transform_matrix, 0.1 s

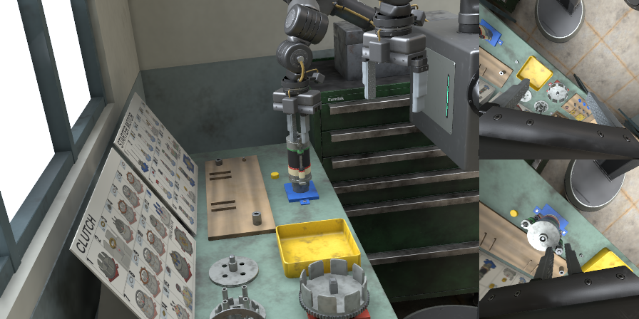R 453 -62 976, 0 0 -100, -79 61 0, 22. L 320 271 1160, 0 0 -100, -47 88 0, 110. Base. Camera 637 1266 1490, -2 -92 -39, -99 6 -10
right matrix: -0.609 -0.793 0.001 0.453 -0.793 0.609 0.002 -0.062 -0.002 0.001 -1.000 0.976; gripper: 0.022
left matrix: -0.882 -0.471 -0.001 0.320 -0.471 0.882 -0.002 0.271 0.002 -0.001 -1.000 1.160; gripper: 0.110
base: 0.000 0.000 0.000

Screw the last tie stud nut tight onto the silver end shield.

right matrix: -0.611 -0.792 0.000 0.453 -0.792 0.611 0.003 -0.062 -0.002 0.002 -1.000 0.979; gripper: 0.028
